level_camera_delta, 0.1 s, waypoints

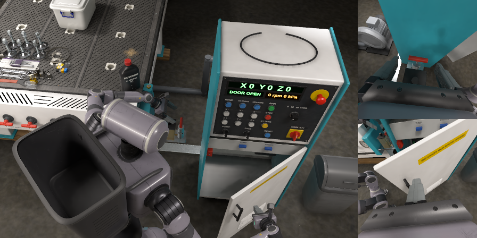R 402 1492 659, -12 60 79, 99 0 14, 0. L 14 1559 1274, 74 67 -4, -8 2 -100, 94. Camera 2263, 2 78 62, 100 -3 0

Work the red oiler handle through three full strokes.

R499500500500500500500 L504510497500500500500
